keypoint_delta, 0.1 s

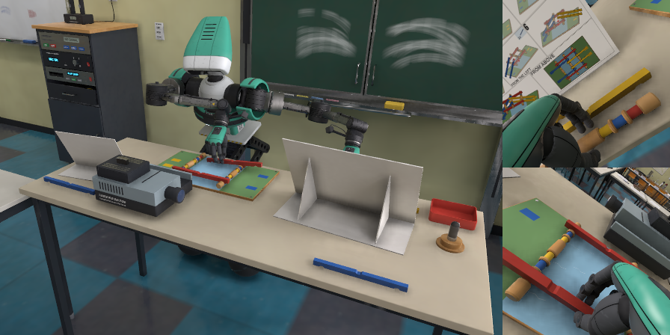R -111 690 1564, 11 99 -5, -39 -1 -92, 13, tips 15 31 125, 24 58 126, 6 61 125, -10 40 66, -21 39 59. L 361 706 1412, 1 100 -1, 42 1 91, 31, tips 15 -23 124, 24 -70 125, 6 -70 124, -10 -40 66, -21 -39 60. Base. Camera 715, 1 42 91, 100 -2 0

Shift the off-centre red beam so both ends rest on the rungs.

R501501499497500496501500504t500501500i500499500m500495500l500500500 L500506499503500507499501499t500500500i500500500m500499501r500500499l501500500 B500500500
